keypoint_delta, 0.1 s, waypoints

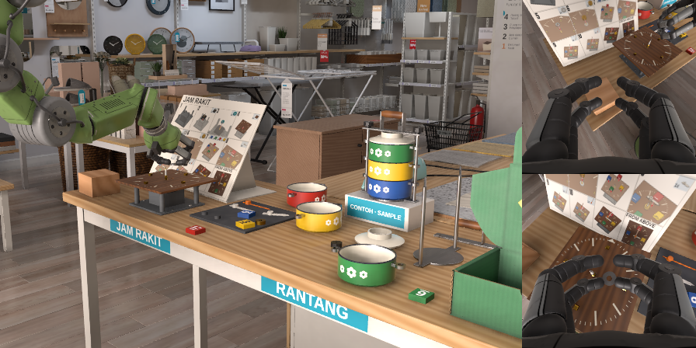R -229 327 1660, 21 67 71, 96 0 -29, 11, tips 18 -14 131, 18 13 130, -18 15 132, -18 -15 131. L -532 265 1782, 78 62 13, 17 0 -99, 21, tips 18 18 147, 18 -18 147, -18 -18 147, -18 18 147. Base. Camera 462, 0 22 98, 100 0 0

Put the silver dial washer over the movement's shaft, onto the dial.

R479506524492499501484499507t500500500i500500500m500495497r500505498 L499501500503497494502498503t500500499i500500499m500500499r500500500 B500500500
